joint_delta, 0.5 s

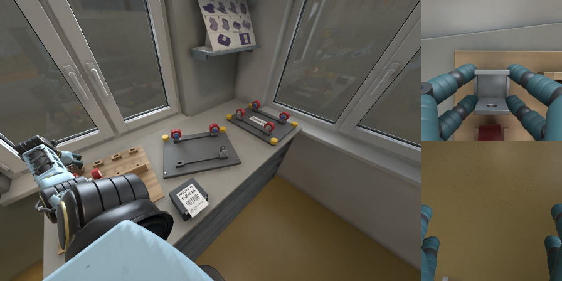R joints 53 92 -121 131 32 -45 56, 173 -338 573, 1 0 -100, 99 16 1, 112, tips 19 -66 131, 19 66 131, -19 66 131, -19 -66 131. L joints -30 47 103 47 28 -74 71, -44 848 722, 8 41 -91, 98 -21 0, 28, tips 19 22 131, 19 -22 131, -19 -23 131, -19 22 131. Torso joints 558. Base. Head 44 41. Camera 111 59 1267, 54 53 -65, 70 -72 0

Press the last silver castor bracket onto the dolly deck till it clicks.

R500500500500501500499500t500500500i500500500m500500500r500500500 L505461496656501390546481t500487496i500520492m500521492r500479492 B500500500 E499500
